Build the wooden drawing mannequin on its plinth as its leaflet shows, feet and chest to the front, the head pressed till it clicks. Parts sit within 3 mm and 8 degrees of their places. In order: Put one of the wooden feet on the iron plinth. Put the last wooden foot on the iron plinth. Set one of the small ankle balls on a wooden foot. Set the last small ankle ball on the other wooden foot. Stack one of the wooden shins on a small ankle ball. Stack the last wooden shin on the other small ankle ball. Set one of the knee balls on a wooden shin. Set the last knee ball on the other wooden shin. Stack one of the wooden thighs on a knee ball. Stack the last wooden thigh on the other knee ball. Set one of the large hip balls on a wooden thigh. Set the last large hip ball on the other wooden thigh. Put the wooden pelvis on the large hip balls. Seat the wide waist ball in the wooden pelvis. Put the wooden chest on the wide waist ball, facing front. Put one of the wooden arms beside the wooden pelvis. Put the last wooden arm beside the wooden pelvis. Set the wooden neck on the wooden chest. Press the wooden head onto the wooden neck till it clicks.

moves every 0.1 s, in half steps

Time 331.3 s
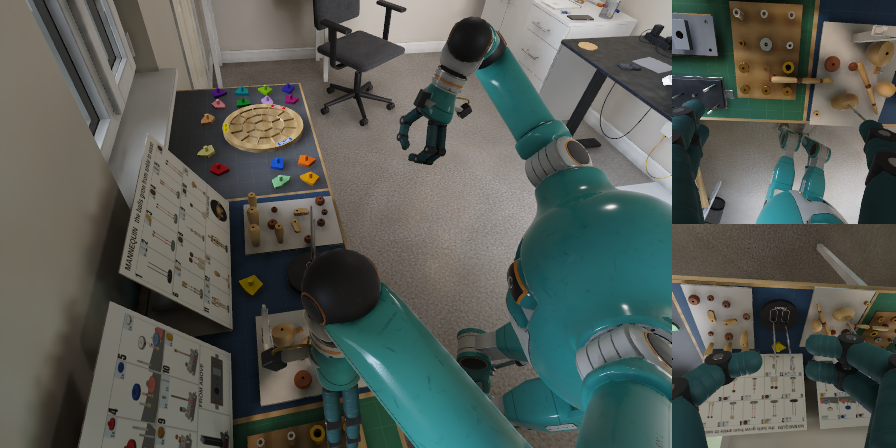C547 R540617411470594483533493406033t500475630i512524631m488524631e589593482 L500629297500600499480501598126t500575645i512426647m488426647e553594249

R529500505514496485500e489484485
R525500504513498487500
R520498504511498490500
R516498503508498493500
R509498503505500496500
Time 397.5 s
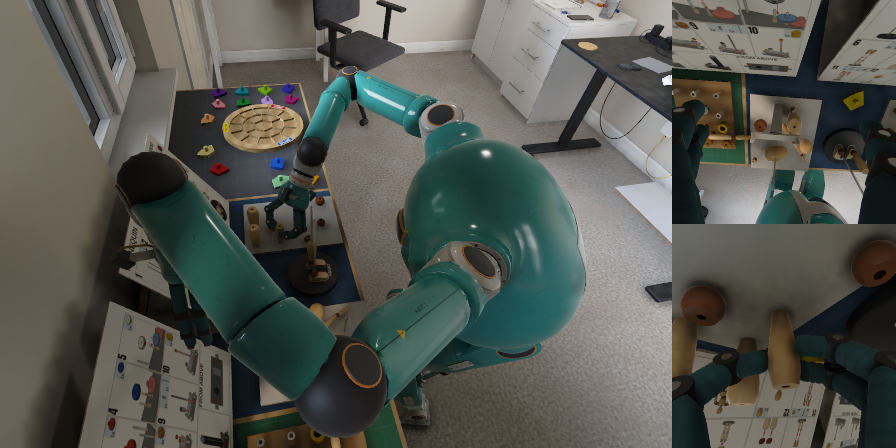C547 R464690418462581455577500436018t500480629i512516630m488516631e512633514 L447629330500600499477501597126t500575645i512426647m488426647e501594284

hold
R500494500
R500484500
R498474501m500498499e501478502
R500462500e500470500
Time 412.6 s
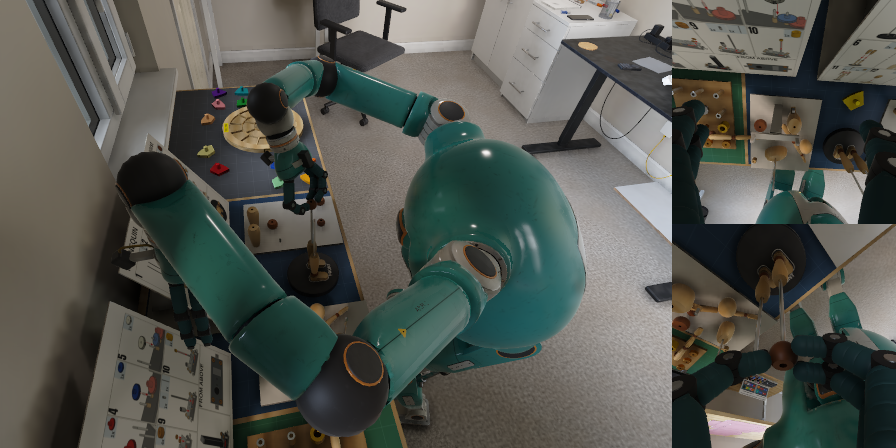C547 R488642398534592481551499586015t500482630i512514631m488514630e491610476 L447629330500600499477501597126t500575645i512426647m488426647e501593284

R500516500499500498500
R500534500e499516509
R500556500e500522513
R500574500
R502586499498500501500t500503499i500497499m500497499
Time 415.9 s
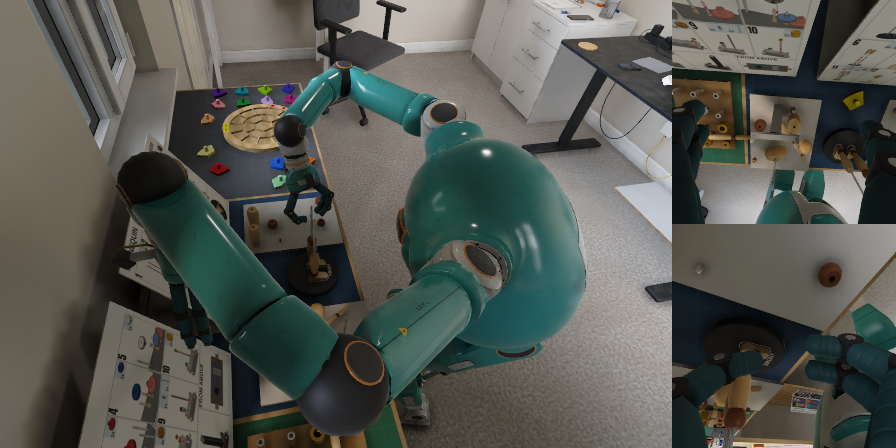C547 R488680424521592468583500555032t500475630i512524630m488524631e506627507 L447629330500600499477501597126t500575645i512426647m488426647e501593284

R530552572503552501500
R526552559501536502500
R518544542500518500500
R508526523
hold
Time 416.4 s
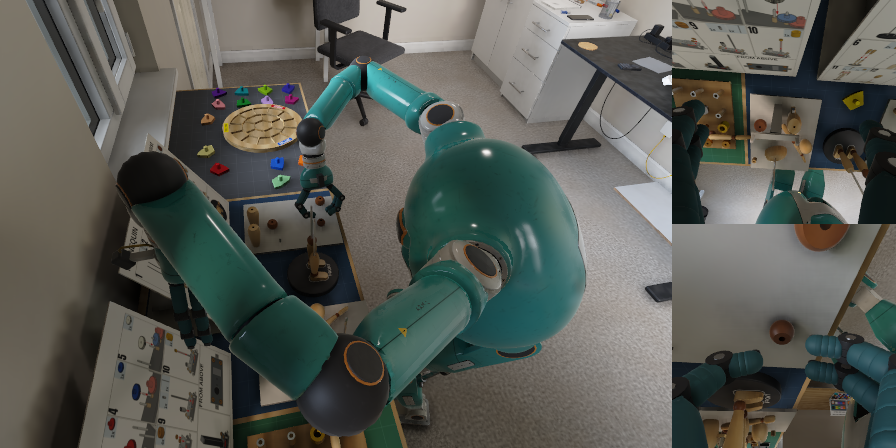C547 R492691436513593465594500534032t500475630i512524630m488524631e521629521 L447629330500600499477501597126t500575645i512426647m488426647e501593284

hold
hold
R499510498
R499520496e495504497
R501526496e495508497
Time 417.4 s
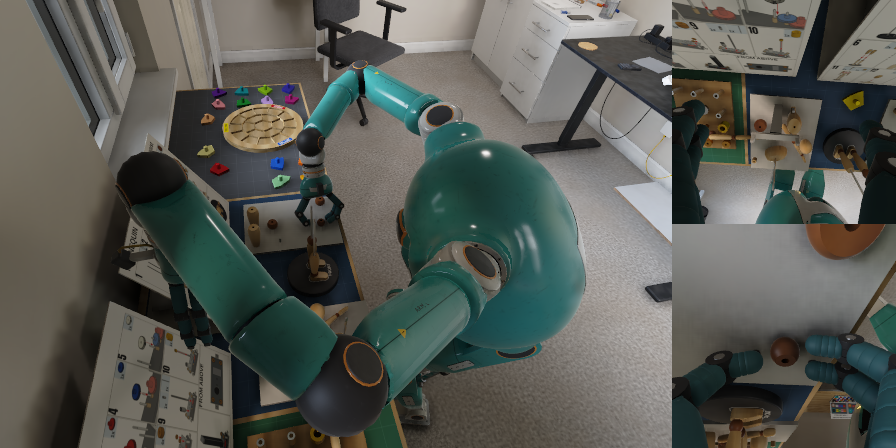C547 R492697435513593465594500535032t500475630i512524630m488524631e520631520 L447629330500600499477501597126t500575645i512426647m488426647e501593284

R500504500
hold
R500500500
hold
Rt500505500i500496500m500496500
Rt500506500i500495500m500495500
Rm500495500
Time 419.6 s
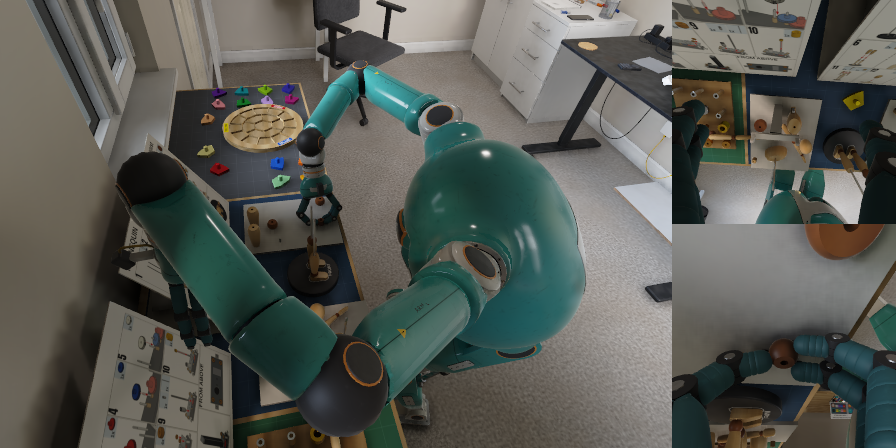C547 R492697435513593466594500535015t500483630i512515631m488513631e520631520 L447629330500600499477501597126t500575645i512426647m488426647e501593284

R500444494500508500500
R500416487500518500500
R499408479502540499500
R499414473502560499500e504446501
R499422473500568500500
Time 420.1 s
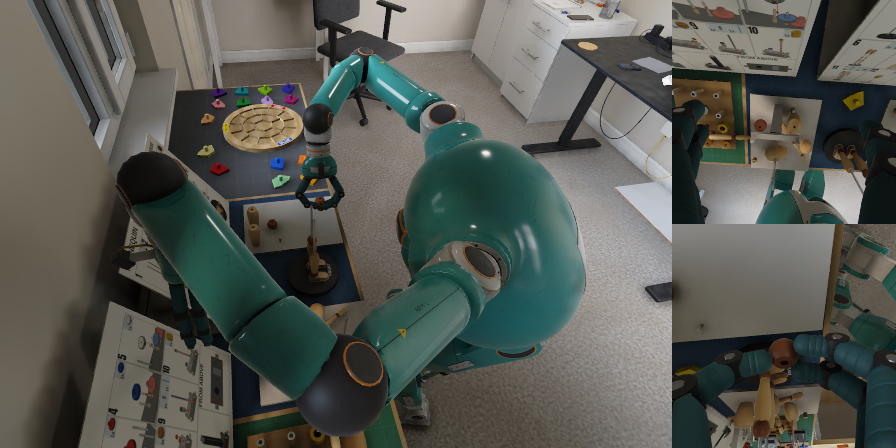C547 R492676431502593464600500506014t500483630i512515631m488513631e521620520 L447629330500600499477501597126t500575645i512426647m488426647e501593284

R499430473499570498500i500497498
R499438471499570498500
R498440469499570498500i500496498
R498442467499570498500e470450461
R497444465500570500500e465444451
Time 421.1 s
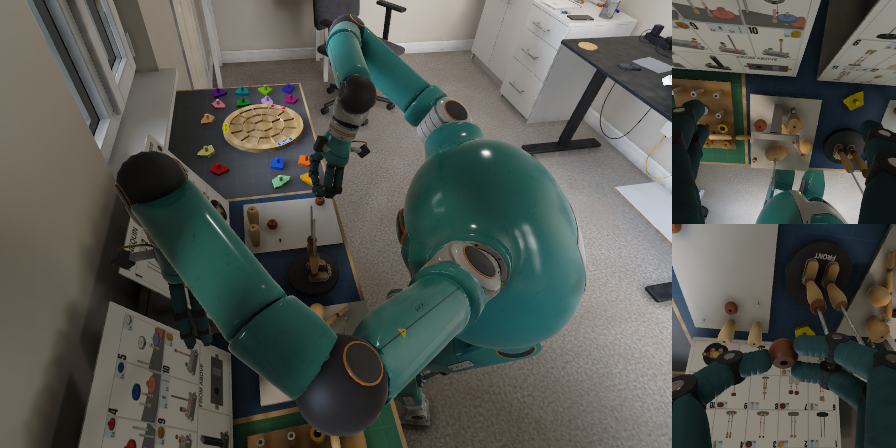C547 R490643411466593488529498404014t500482630i512515631m488513631e506591493 L447629330500600499477501597126t500575645i512426647m488426647e501593284

R493454441500570500500
R493462427499570503500
R492470418499566503500
R492486425498546501500e499470395
R493500439499526503500
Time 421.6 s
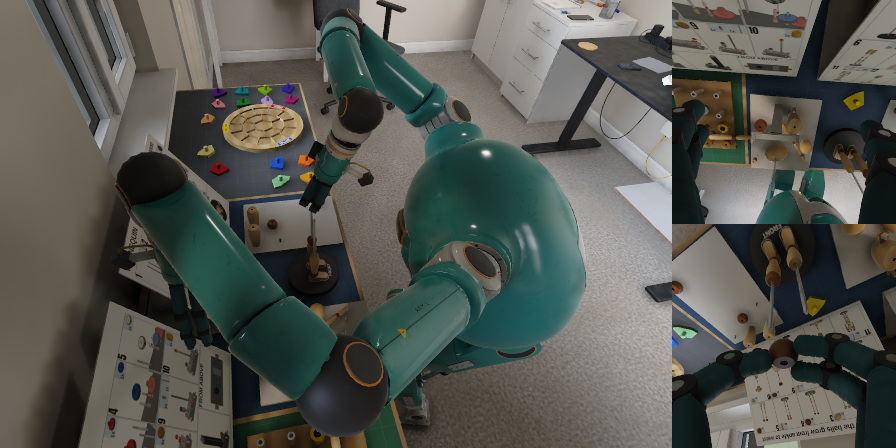C547 R488634392465593509470498405014t500482630i512515631m488512631e503578461 L447629330500600499477501597126t500575645i512426647m488426647e501593284

R497504465
R499502490500502500500
hold
hold
R504506499498498501500
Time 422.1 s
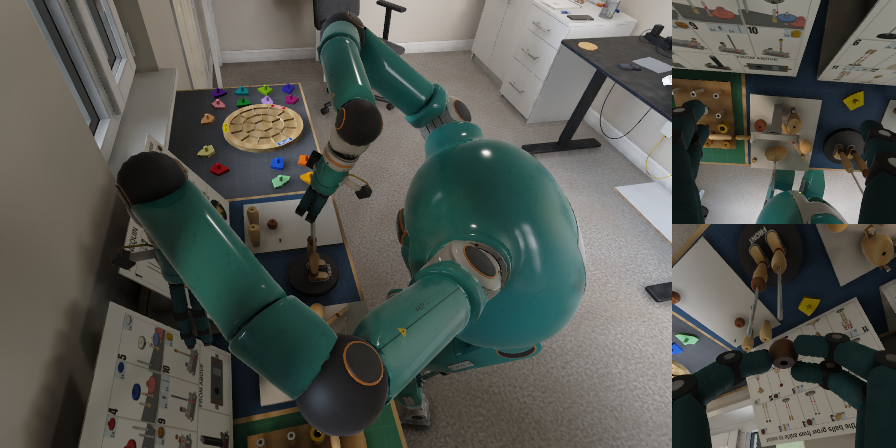C547 R488634388465593511465498406014t500482630i512515631m488512631e503578455 L447629330500600499477501597126t500575645i512426647m488426647e501593284

R506512500496498501500
R506516500
R504516501
R504516501
R503516501497500499500
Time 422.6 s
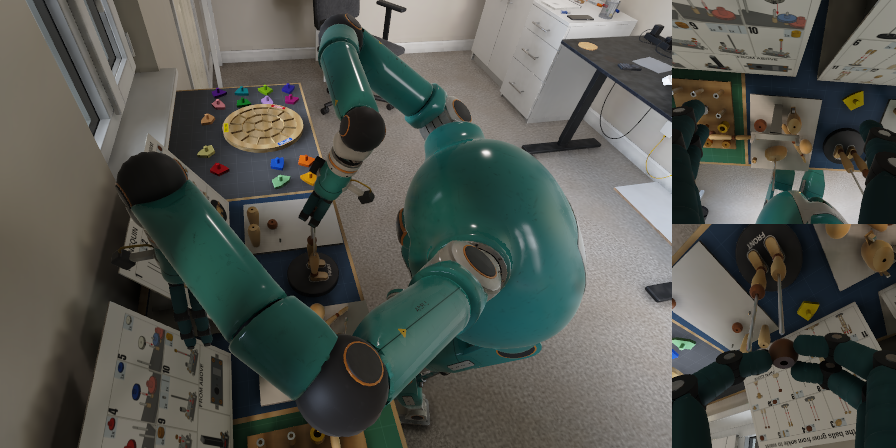C547 R489638388465593509466496406014t500482630i512515631m488512631e502579456 L447629330500600499477501597126t500575645i512426647m488426647e501593284

R500514500
R500512500500500500500
R500512500
R500510500
R500506500
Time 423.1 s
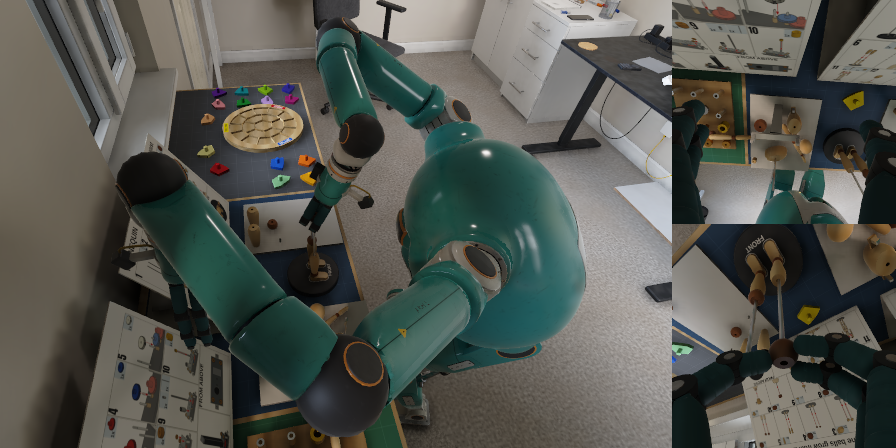C547 R489642388465593508466496406014t500482630i512515631m488512631e501581456 L447629330500600499477501597126t500575645i512426647m488426647e501593284

hold
hold
R500516500
R500536500
R502558499
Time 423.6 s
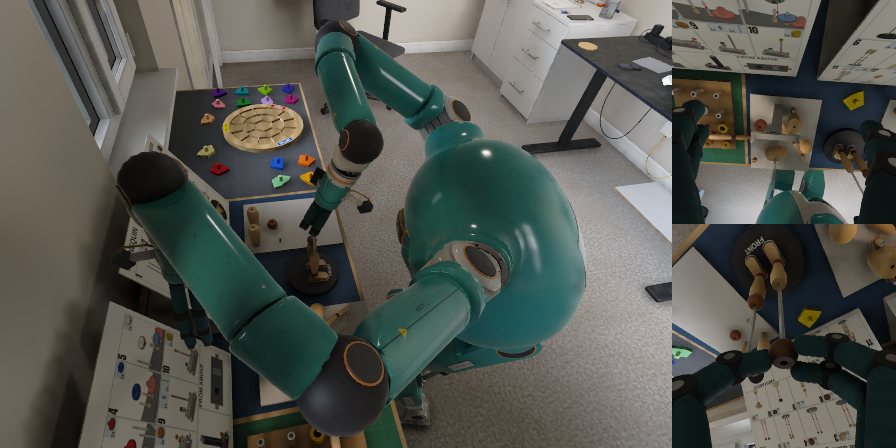C547 R489646388465593509466496406014t500482630i512515631m488512631e499583456 L447629330500600499477501597126t500575645i512426647m488426647e501593284

R502572499e484526490
R501586502e480536490
R503590501e479540486
R502572499
R502546499
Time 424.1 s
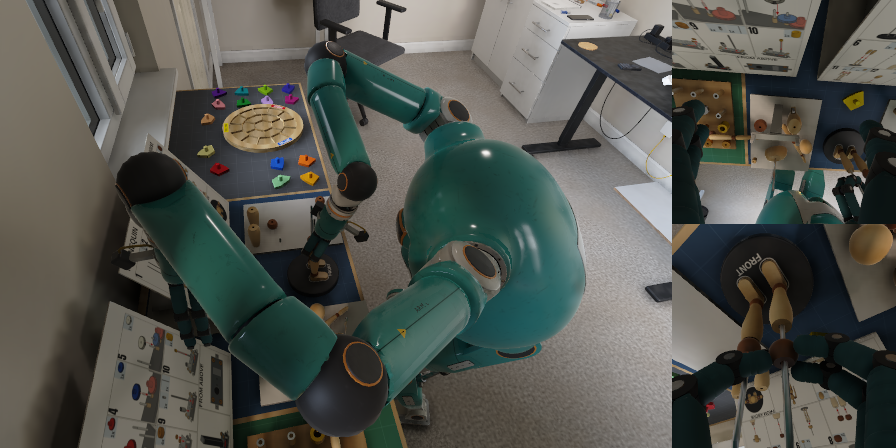C547 R489668388465593509466496406015t500482630i512515631m488513630e494592452 L447629330500600499477501597126t500575645i512426647m488426647e501593284

R503526501
R503514501
R502508499
Ri500496497
hold
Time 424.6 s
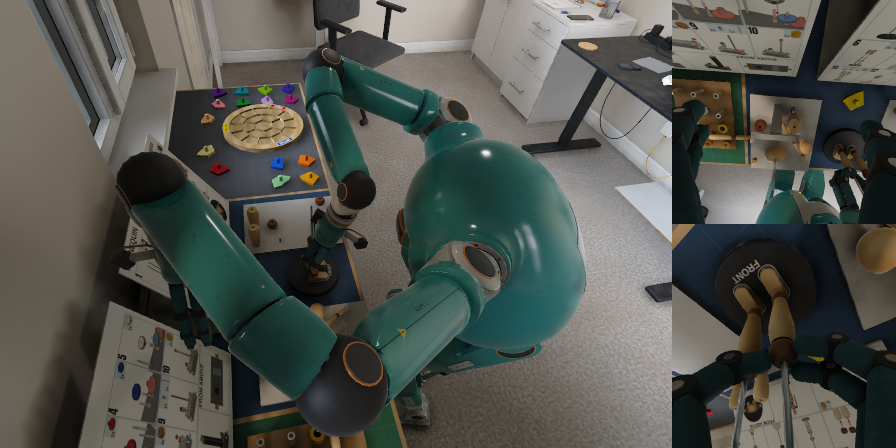C547 R489672388465593509466496406015t500482630i512515631m488513631e493595451 L447629330500600499477501597126t500575645i512426647m488426647e501593284

hold
Rt500501500i500498499
Rt500501500i500500501m500500501
Rt500498500i500502500m500502500
Rt500497500i500503500m500503500
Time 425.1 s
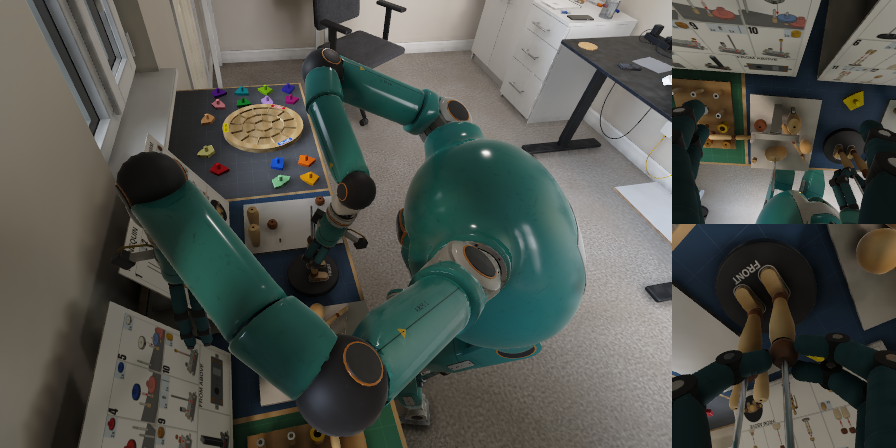C547 R489672388465593509466496406016t500482630i512516632m488513631e493595451 L447629330500600499477501597126t500575645i512426647m488426647e501593284

Rt500495500i500504500m500504500
Ri500505500m500507500
Rt500498500
Ri500502499
hold
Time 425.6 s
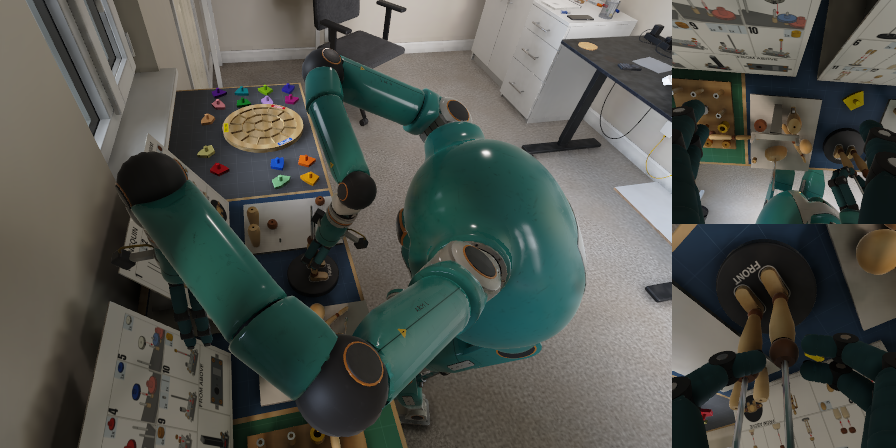C547 R489672388465593509466496406027t500477630i512521631m488521631e493595451 L447629330500600499477501597126t500575645i512426647m488426647e501593284

hold
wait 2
R517470494t500493500i500508500m500508500
R534436489
R542404486499500498500
R537384492501500496500t500497500e536436507
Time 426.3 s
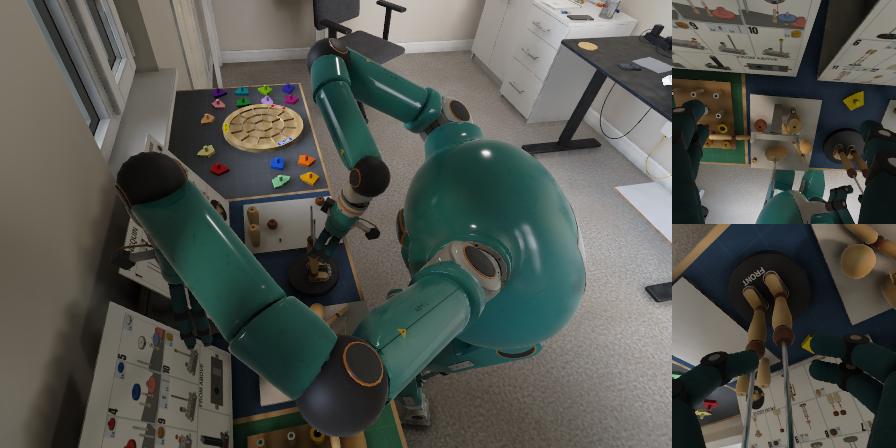C547 R495659385465593508466496406040t500471630i512528631m488528631e497587451 L447629330500600499477501597126t500575645i512426647m488426647e501593284

R504380511501500496500
R463396535500500494500
R421446555500500494500
R394502567502500493500
R383544568502500493500e481550563
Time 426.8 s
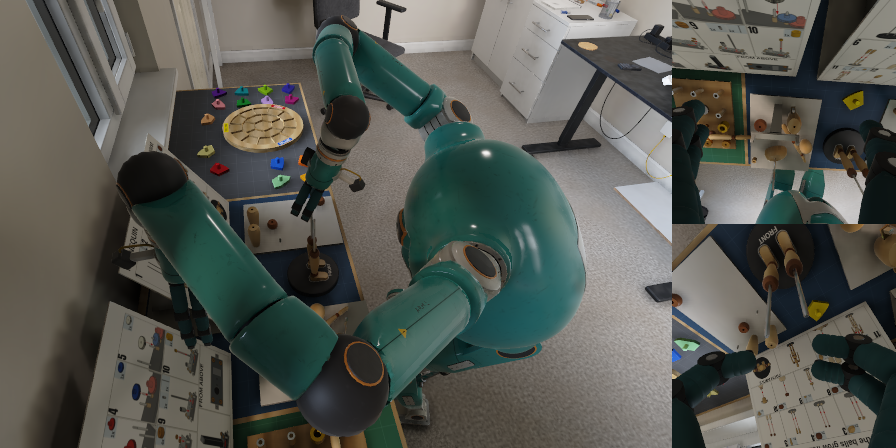C547 R483639396471595508466498406042t500470630i512529631m488529631e500584466 L447629330500600499477501597126t500575645i512426647m488426647e501593284

R390568562500500494500e482554554
R401582556501500496500
R406594552501500496500
R416600545499500496500
R428600538499500498500
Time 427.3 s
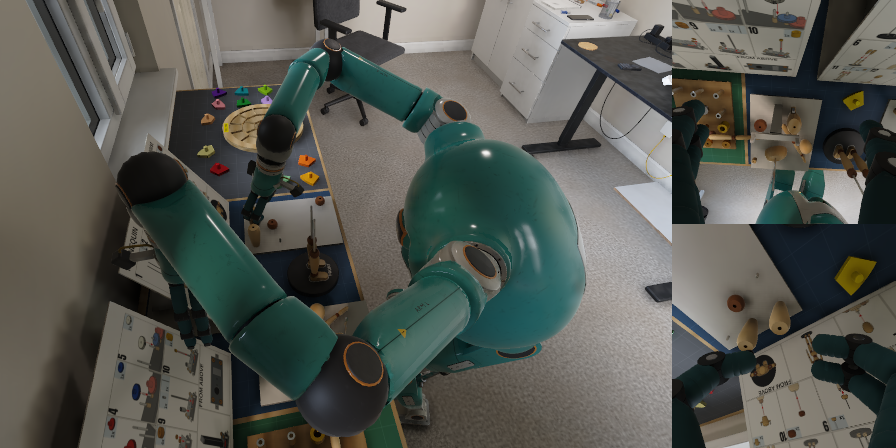C547 R455663412477597508466500406042t500470630i512529631m488529631e494602477 L447629330500600499477501597126t500575645i512426647m488426647e501593284

R450586527e487548506
R471568516e492530501
R487538506e496516499
R496512501e498508501
hold
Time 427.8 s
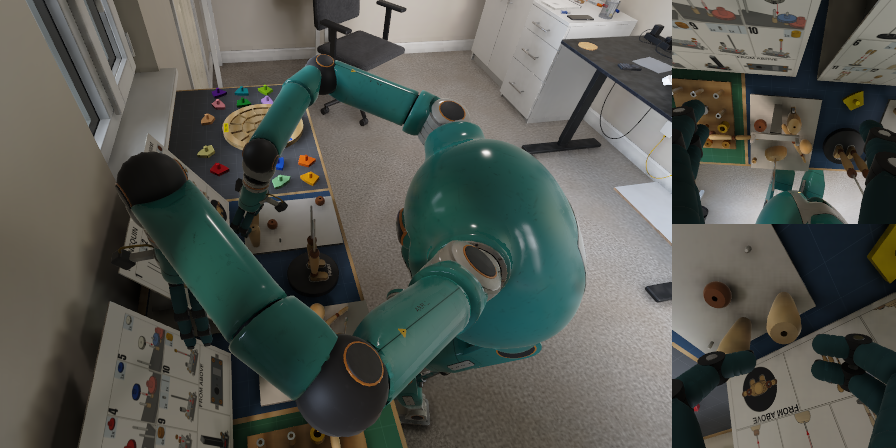C547 R447678417477597509466500406042t500470630i512529631m488529631e492610478 L447629330500600499477501597126t500575645i512426647m488426647e501593284

hold
R507512496499500498500
R510524491
R508534493
R503538497
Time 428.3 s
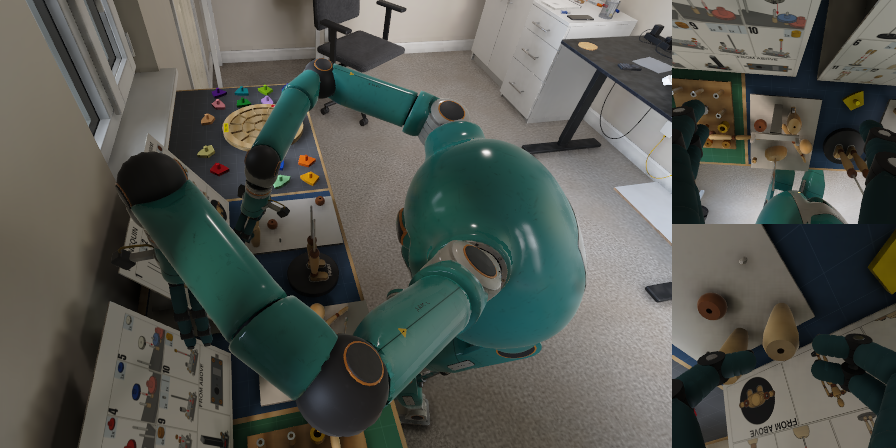C547 R449682416477597509466500406042t500470630i512529631m488529631e491613477 L447629330500600499477501597126t500575645i512426647m488426647e501593284

R502530499
R500516500
R500508500
R500506500
R500504500
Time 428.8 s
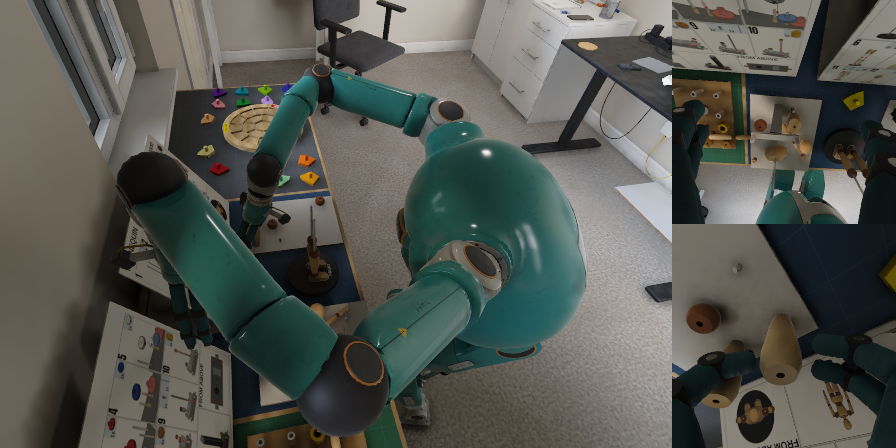C547 R449687415477597508466500406042t500470630i512529631m488529631e491615477 L447629330500600499477501597126t500575645i512426647m488426647e501593284

hold
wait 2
Rt500507500i500495500m500495500
hold
Ri500495500m500495500
Ri500495500m500495500
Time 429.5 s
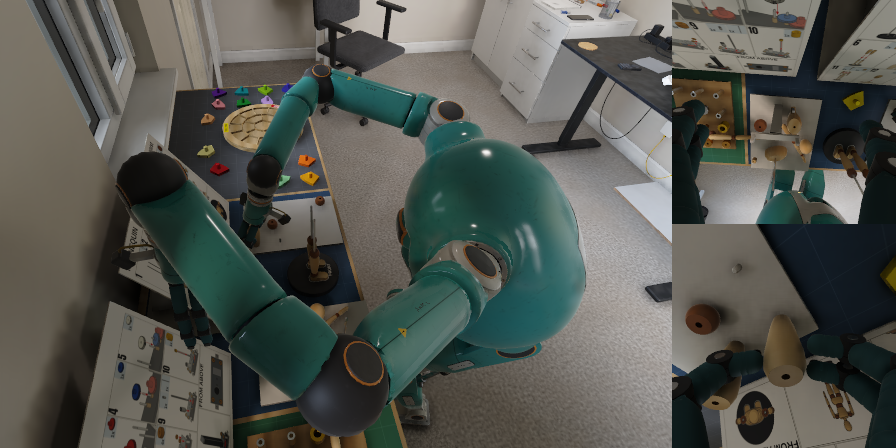C547 R449687415477597508466500406032t500476630i512525631m488525631e491615477 L447629330500600499477501597126t500575645i512426647m488426647e501593284

Ri500495500m500495500
Rt500501500i500495500m500495500
Rt500502500i500495500m500495500
Rt500498500i500495500m500499500
Rt500501499i500499499m500499499
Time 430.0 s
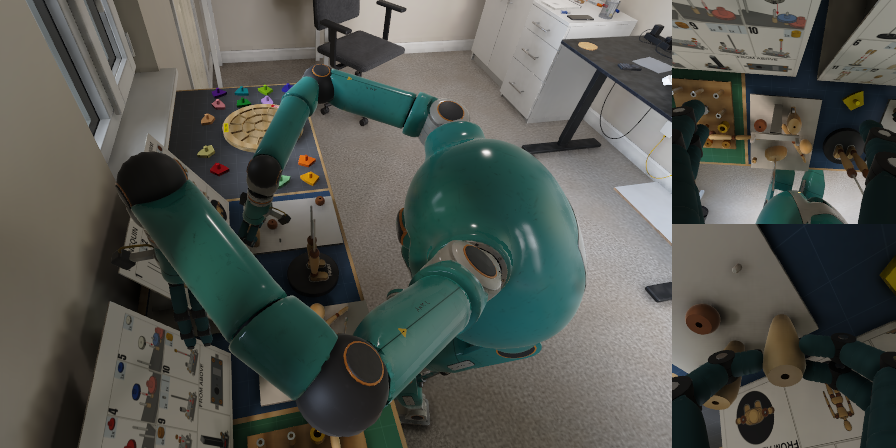C547 R449687415477597508466500406026t500476630i512519631m488519631e491615477 L447629330500600499477501597126t500575645i512426647m488426647e501593284

Rt500503497i500499498m500498498
Rt500504498i500500499
Ri500499500
Ri500498500m500497500
hold
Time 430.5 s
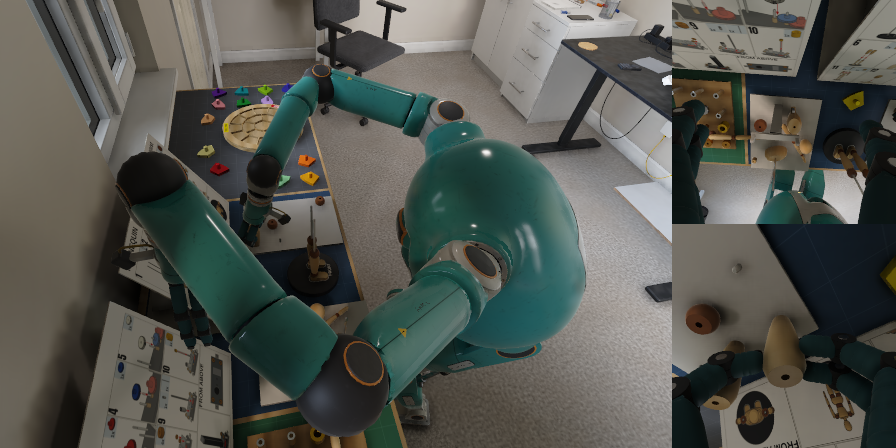C547 R449687415477597508466500406025t500477629i512519631m488519630e491615477 L447629330500600499477501597126t500575645i512426647m488426647e501593284

hold
R500494500
R500486500
R500474500
R502462499
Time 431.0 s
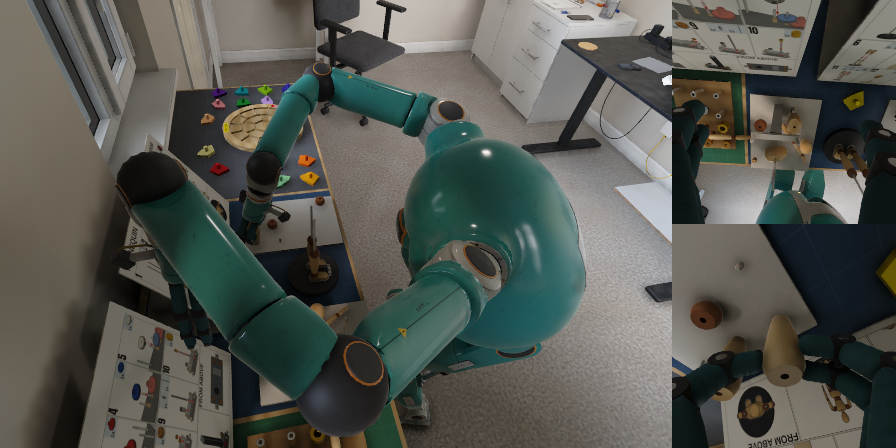C547 R449684415477597508466500406025t500477629i512519631m488519631e491614478 L447629330500600499477501597126t500575645i512426647m488426647e501593284

R509440495500496500500e509462501
R518420492500490500500e514450504 Le499506498
R533402485498470501500e520448515
R546398481497450499500e522456522
R548398480497440499500e524454522
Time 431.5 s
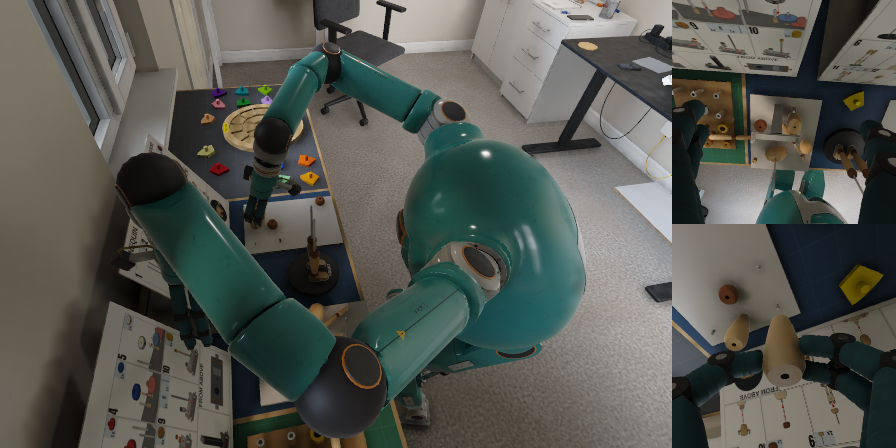C547 R456662412476597502488499401025t500477629i512519631m488519631e495602481 L447629330500600499477501597126t500575645i512426647m488426647e501594284

R550410479499436496500t500503499i500498499m500497498
R549420477499436496500i500497499
R549424475497438497500t500504499m500496498
R555422475499438496500m500497499
R559424474499438496500
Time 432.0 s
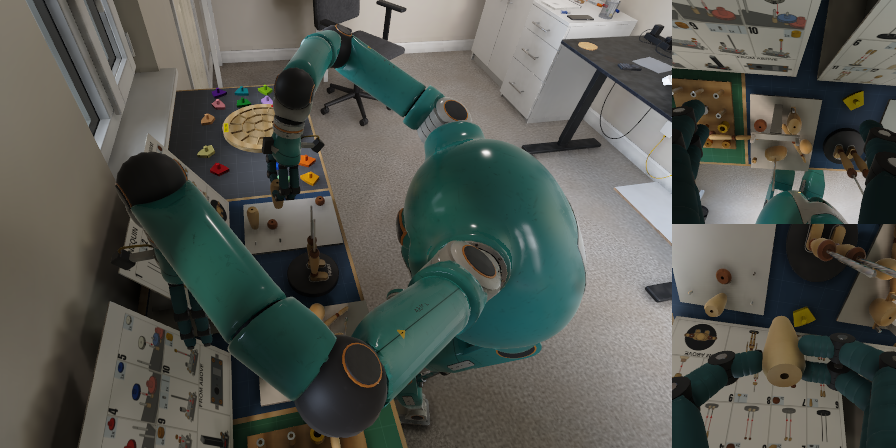C547 R471638405482597486547497412024t500477629i512519631m488518630e500594484 L447629330500600499477501597126t500575645i512426647m488426647e501593284

R563428469499444496500e508472487
R565434468499452498500
R558454472499468498500
R546478479499486498500
R525492487
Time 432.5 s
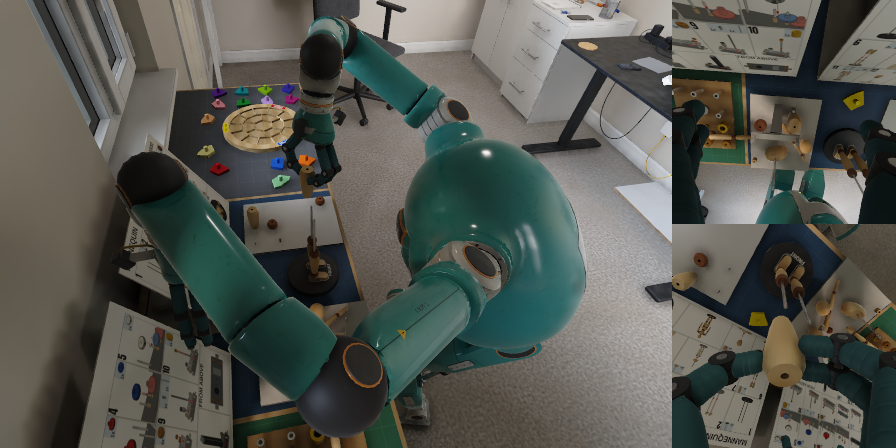C547 R487623397489597480576495435024t500477629i512519631m488518631e501588480 L447629330500600499477501597126t500575645i512426647m488426647e501593284

R509498495499498498500
hold
hold
R497512503502502499500
R497524503504502499500
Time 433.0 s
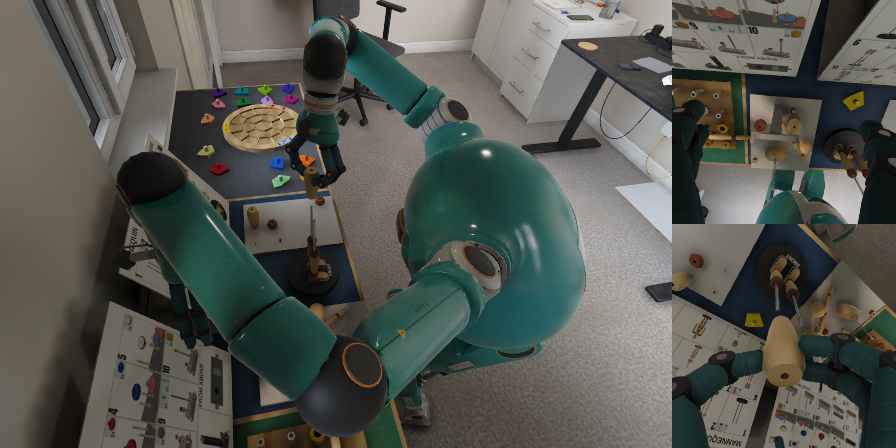C547 R488624397490598480576495435024t500477629i512519631m488518631e501588479 L447629330500600499477501597126t500575645i512426647m488426647e501593284

R497530503
R499528503502500499500
R501522502
R500514500
R500512500e501500504
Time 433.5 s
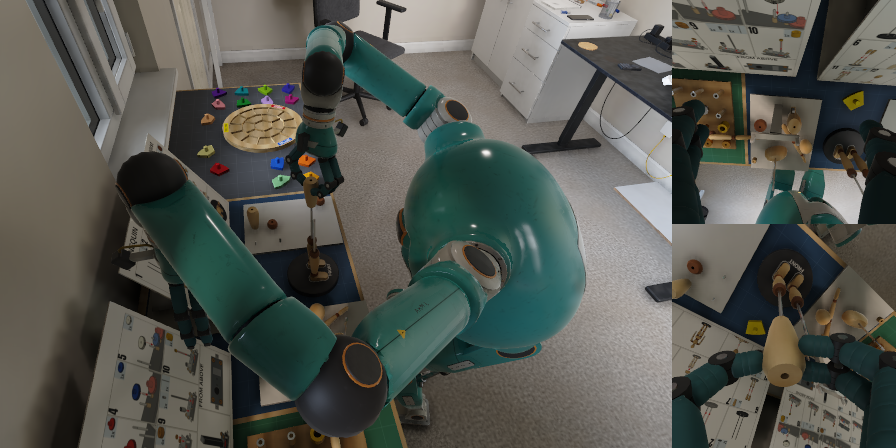C547 R488631398491598482576495435024t500477629i512519631m488518631e499591480 L447629330500600499477501597126t500575645i512426647m488426647e501593284

R500510500
R500506500
hold
hold
hold
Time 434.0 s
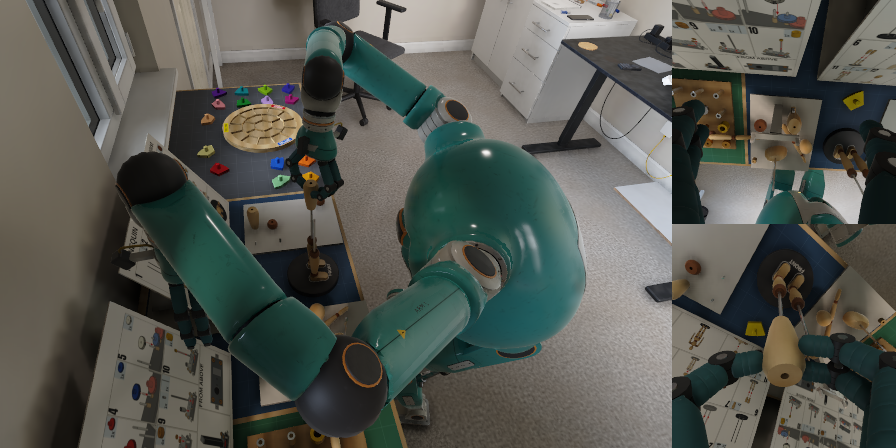C547 R488632397491598482576495435024t500477629i512519631m488518631e499591480 L447629330500600499477501597126t500575645i512426647m488426647e501593284

R500516500
R500534500
R500556500i500496498
R502572499
R503576501e490532508
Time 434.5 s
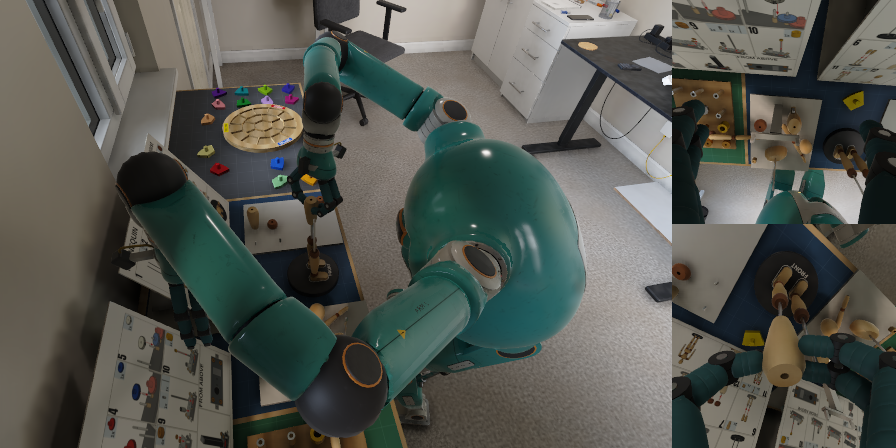C547 R488646397491598482576495435024t500477629i512519631m488518631e497597481 L447629330500600499477501597126t500575645i512426647m488426647e501593284

R501570502e492528507
R500552500
R502534499
R502518499
R500510500
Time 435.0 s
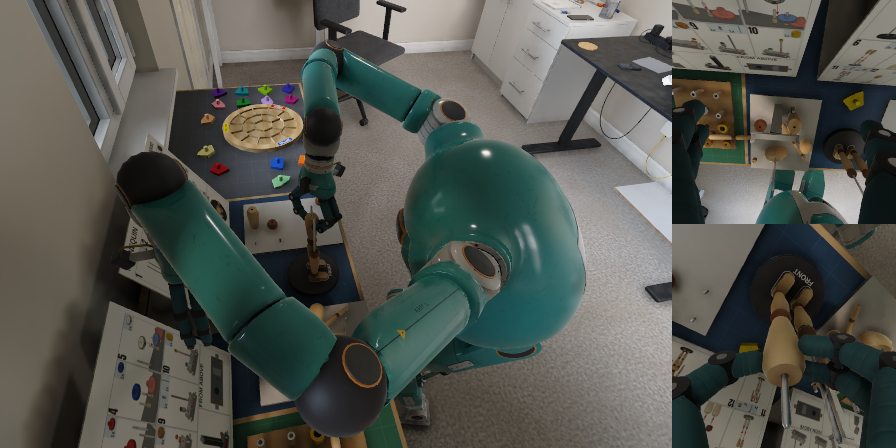C547 R488657397491598482576496435024t500477629i512519631m488518631e495603482 L447629330500600499477501597126t500575645i512426647m488426647e501594284

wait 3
Rt500502500i500498499m500498500
Rt500501500i500499500m500499500
Rt500498500i500502500m500502500
Rt500497500i500503500m500503500
Rt500496500i500505500m500504500
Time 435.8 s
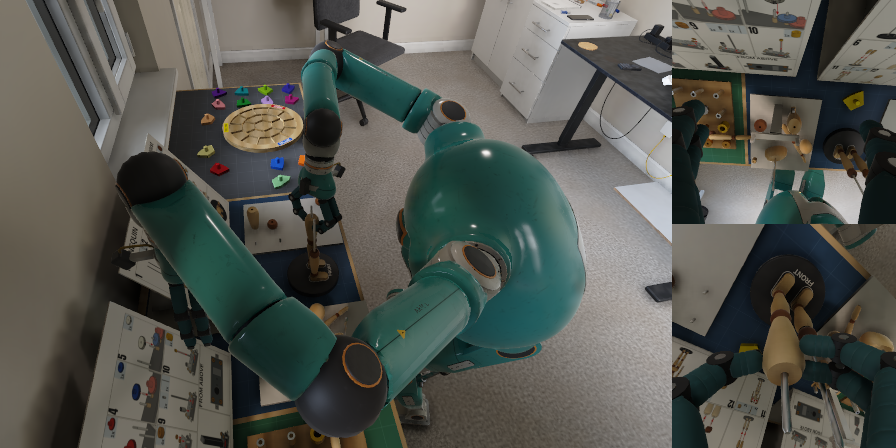C547 R488657397491598482576496435028t500475630i512520631m488520631e495603482 L447629330500600499477501597126t500575645i512426647m488426647e501594284

Rt500496500i500506500m500506500
Rt500499500
hold
hold
hold
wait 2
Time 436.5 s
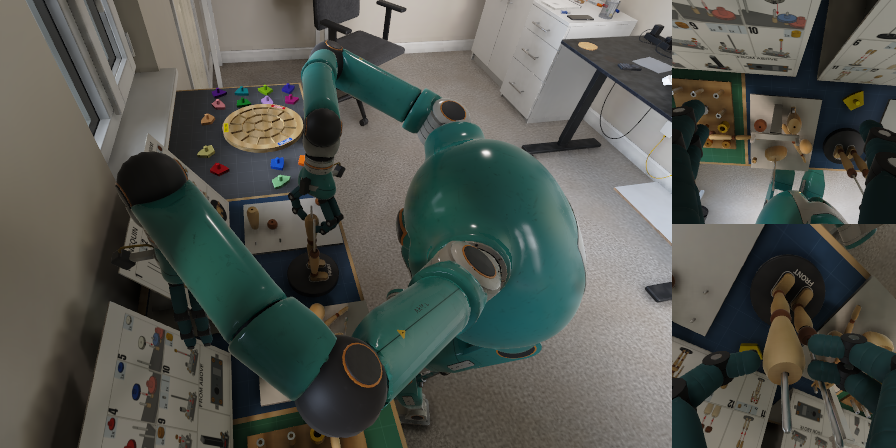C547 R488657397491598482576496435036t500473630i512526631m488526631e495603482 L447629330500600499477501597126t500575645i512426647m488426647e501594284

R514488525t500497500i500503500m500503500
R522480554
R497486581498498501500
R464500594498498501500e548514587
R427522585499500503500
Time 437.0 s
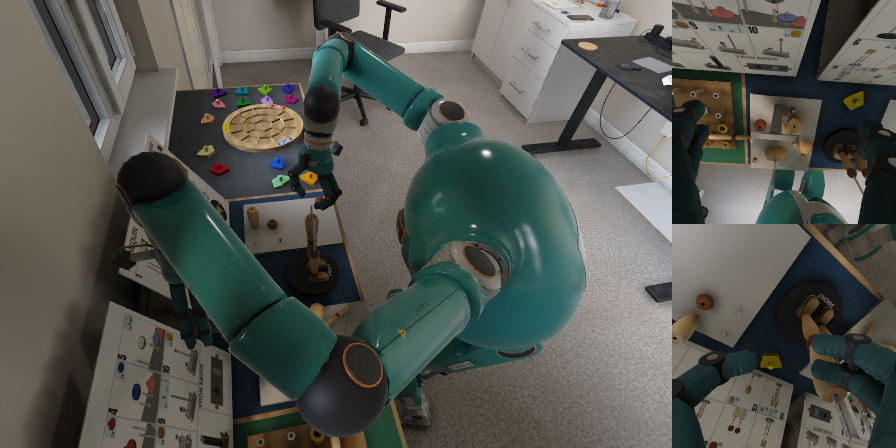C547 R484655416489598481576496436041t500470630i512529631m488529631e503604498 L447629330500600499477501597126t500575645i512426647m488426647e501594284

R401540564499500504500
R390550549502500506500
R387554541502500506500e492534503
R395558533500498506500e485532494
R404558528
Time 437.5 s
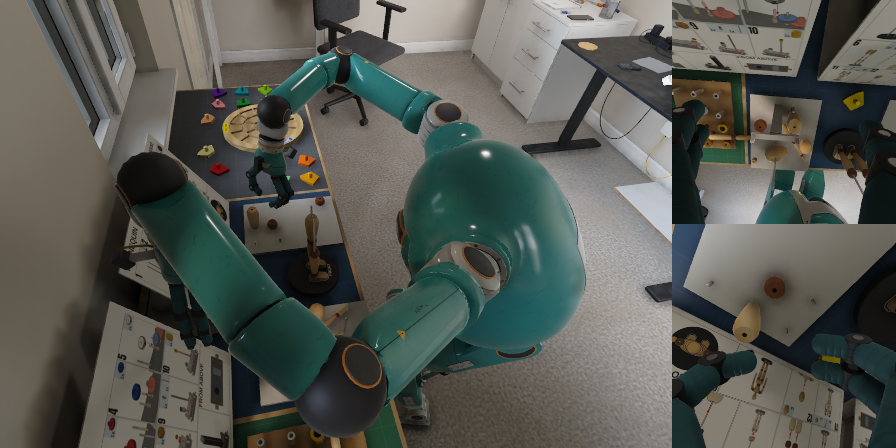C547 R455670429486597481577499436041t500470630i512529631m488529631e504615503 L447629330500600499477501597126t500575645i512426647m488426647e501594284

R423552523
R446542516
R471524508
hold
hold
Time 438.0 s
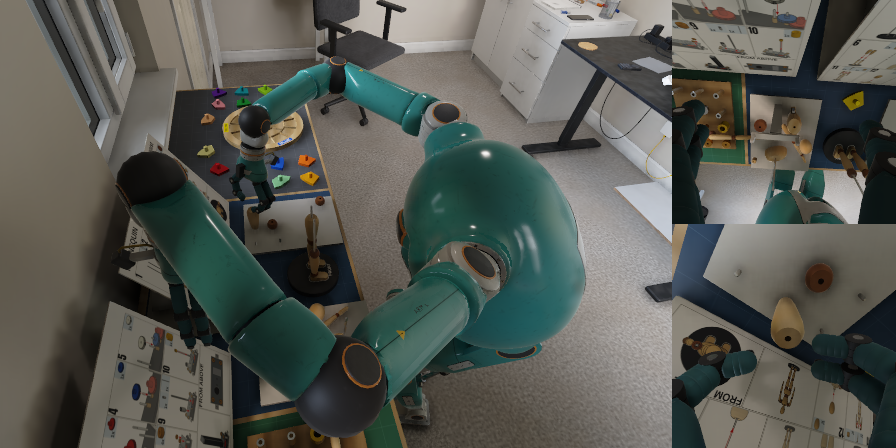C547 R445678432485597481577499436041t500470630i512529631m488529631e501621500 L447629330500600499477501597126t500575645i512426647m488426647e501594284

R502500499501500502500
hold
hold
R501512497
R505526496
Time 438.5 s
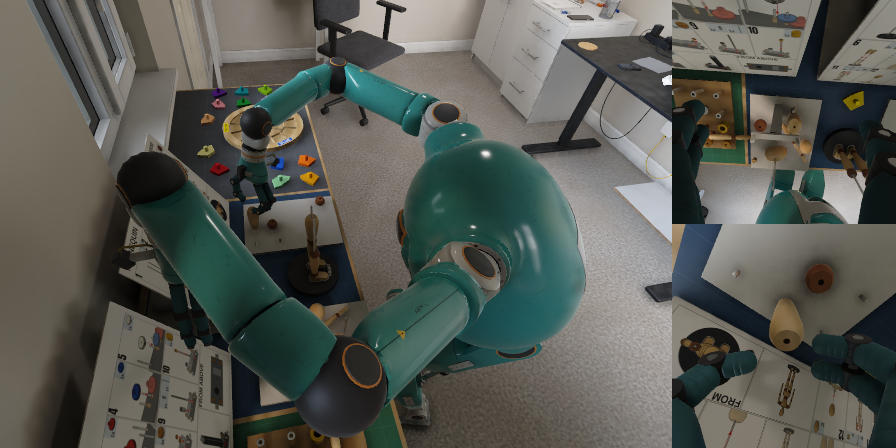C547 R445679432485597482577500436041t500470630i512529631m488529631e501621500 L447629330500600499477501597126t500575645i512426647m488426647e501594284

R506536498
R502538499
R500528500
R499514498
R499508498
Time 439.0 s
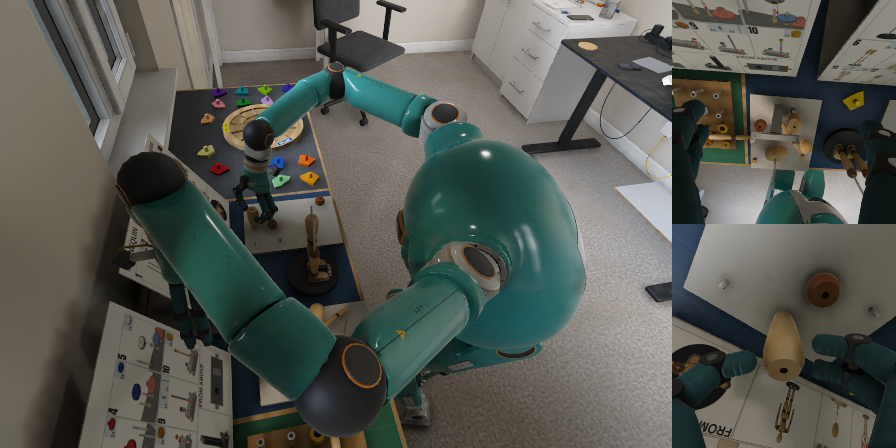C547 R446687432485597482577500436041t500470630i512529631m488529631e501625501 L447629330500600499477501597126t500575645i512426647m488426647e501594284

R500508500
hold
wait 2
Rt500507500i500495500m500494500
hold
Ri500494500
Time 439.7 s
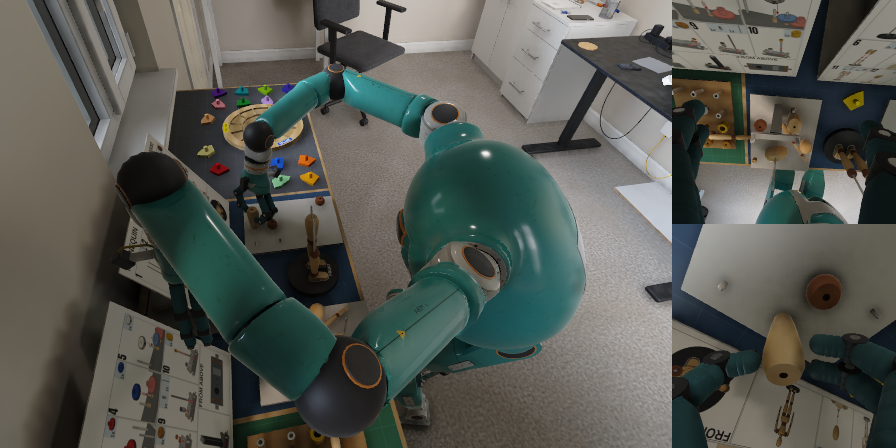C547 R446687432485597482577500436034t500475630i512526631m488525631e501626501 L447629330500600499477501597126t500575645i512426647m488426647e501594284

Ri500495500m500494500
Ri500495500m500494500
Rt500501500i500495500m500494500
Rt500497499i500499499m500494499
Rt500500499i500499499m500499499
